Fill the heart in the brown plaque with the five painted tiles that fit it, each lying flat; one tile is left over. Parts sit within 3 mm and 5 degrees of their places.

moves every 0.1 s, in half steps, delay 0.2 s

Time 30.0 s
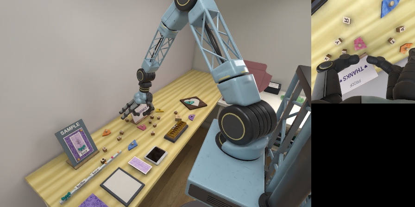C532 R479671486489599496406488467018t500478658i530624657m500519660r470625657e533504448

R506550494e484530524
R505558494e482536529
R505560496e480540529
R503550497e484534522
R502536499e488526516
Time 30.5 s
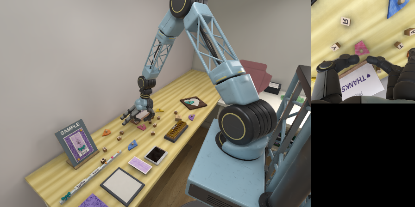C532 R480684485489599496406488467018t500478658i530624657m500519660r470625657e529513455

R500522500e491516511
R500514500e494510506
R500508500
hold
hold
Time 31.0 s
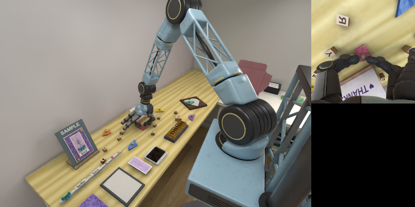C532 R480690485489599496406488467018t500478658i530624657m500519660r470625657e527517457

hold
Rt500504500m500497500
Rt500505500m500495500
Rt500505500
Rt500504500m500495500
Rt500504500m500495500
Rt500504500m500495500
Rt500499499m500499499
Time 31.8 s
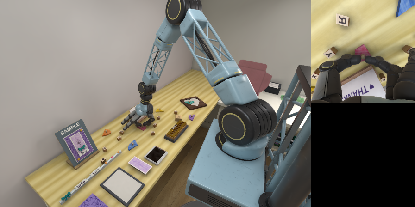C532 R480690485489599496406488467008t500483658i530624657m500514660r470625657e527517458

Rt500501498i500497503m500497498r500497503
Ri500493505m500495497r500493506
Rt500503498i500493506r500493506
R500494500i500492506r500493506
R500482500i500492506r500492506
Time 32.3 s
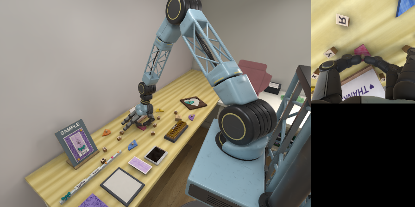C532 R480690485489599496406488467006t500483658i530620661m500512660r470621660e527517457

R503466501i500492505r500492506
R508452504500498500500i500492505
R528448514500494500500i500492505r500495504
R553454528500490500500
R578464541498488501500i500494504
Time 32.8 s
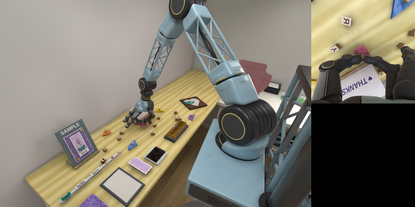C532 R481682486488599496407488466006t500483658i530609668m500512660r470611668e530512455

R594470553498486501500i500495503r500501499
R603478562498484501500
R602484567500488500500
R599490570500490500500r500498501
R600496572500492500500
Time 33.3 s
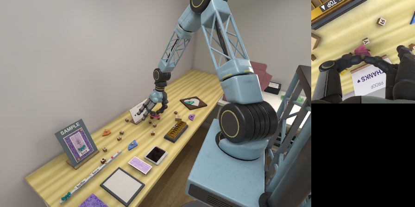C532 R505674499489599495412488454006t500483658i530601673m500512660r470610669e551506458

R599498576500494500500r500496502e564514524
R596500575r500496502e559518521
R595500575500496500500r500496502
R597502577r500495502
R597502577502498499500
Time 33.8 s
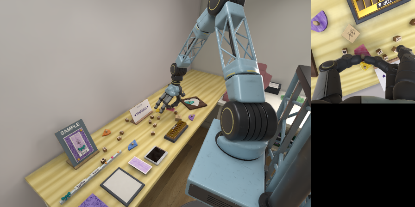C532 R532673519489599494415487449006t500483658i530601673m500512660r470605671e571509464

R596502575501496497500
R597502577
R597504577500498500500
R595504577500498500500
R595502575502496499500
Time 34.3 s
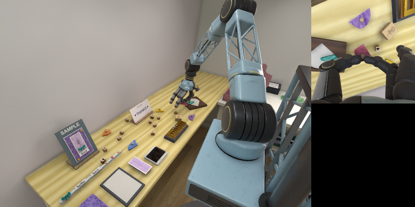C532 R562673542490599493417487446006t500483658i530601673m500512660r470600673e591520472

R586508568
R572518557502498499500
R550530541
R525542521
R509544508
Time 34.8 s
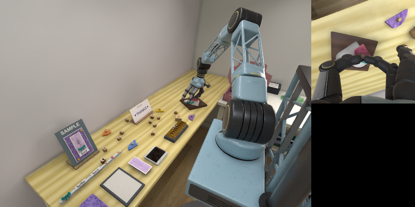C532 R582676558490599493418487444006t500483658i530601673m500512660r470600673e602530477

R501536502
R500520500
R499508498
hold
R500500500
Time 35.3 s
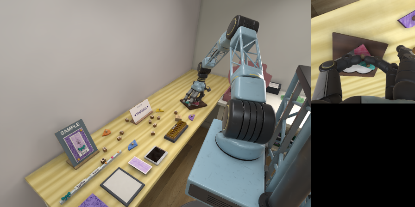C532 R584685560490599493418488444006t500483658i530601673m500512660r470600673e603538481

R500500500
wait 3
R500500500
R501502502
R501506502
R500508500
R500506500
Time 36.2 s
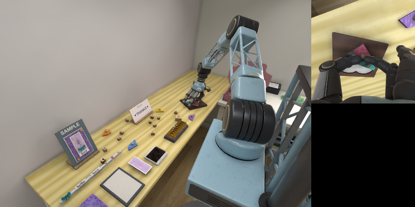C532 R584685560490599493418488444006t500483658i530601673m500512660r470600673e603538481

R500504500
R499502503
R497502503
R496502501
R498504501
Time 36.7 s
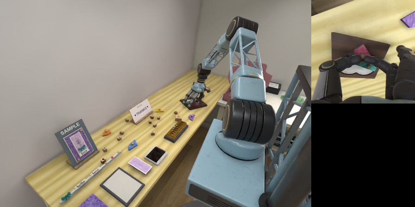C532 R584687560490599493418488444006t500483658i530601673m500512660r470600673e603539482

R497506499
R497506499
hold
hold
R499502498
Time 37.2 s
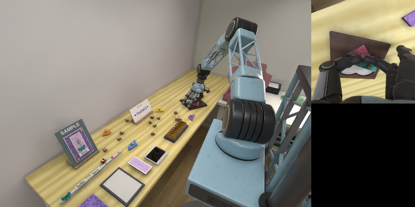C532 R584688561490599493418488444006t500483658i530601673m500512660r470600673e603540482

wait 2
R499500498t500501500m500497499
Rt500499500m500499500
R500500500m500501500
Rt500499500
Rt500498500m500502500
R500496500m500502500
R500488500t500495500i500504498m500506500r500504498
R499478498500502500500t500497500i500514492r500513493
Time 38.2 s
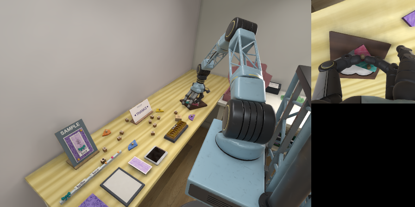C532 R584688561490599493418488444008t500482658i530601673m500513660r470600673e603540482

R499460498500504500500i500518489r500518489
R499446496500506500500i500515489r500517488
R497448482500518500500i500510492r500512491
R492462469500534500500i500507494r500507494
R489474457500548500500r500504497
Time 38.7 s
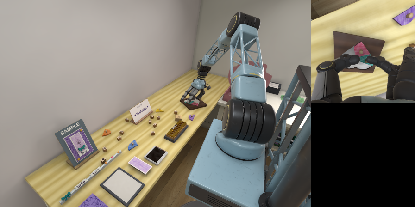C532 R583679560490599494416488447017t500479658i530618663m500519660r470619662e602534479

R486484448498560501500i500503497r500501499
R484490440498566501500r500503497
R483492438500570500500
R483492438500572500500
R483492438498570501500
